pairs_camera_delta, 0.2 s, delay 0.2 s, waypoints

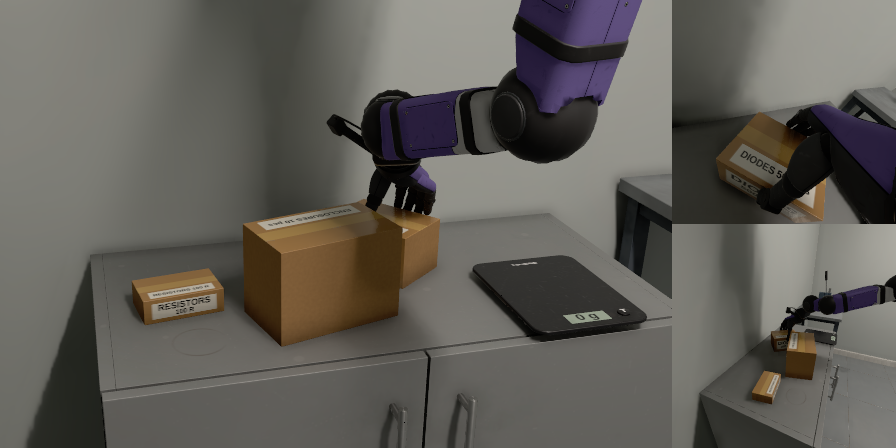R 69 -8 1319, -27 82 51, 55 -30 78, 93, tips 15 -5 122, 21 107 116, 4 106 122, -13 111 116, -28 103 97. Camera 559, 2 -93 -37

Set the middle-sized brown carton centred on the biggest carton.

position x=+1 y=-1 z=+0 rotation rx=+0.0 ry=+0.0 rz=+0.1 grip=-15 thumb thumb_x=+1 thumb_y=+29 thumb_z=+1 index index_x=-1 index_y=-16 index_z=+5 middle middle_x=+0 middle_y=-14 middle_z=+2 ring ring_x=+0 ring_y=-4 ring_z=+2 little little_x=+0 little_y=-2 little_z=+1
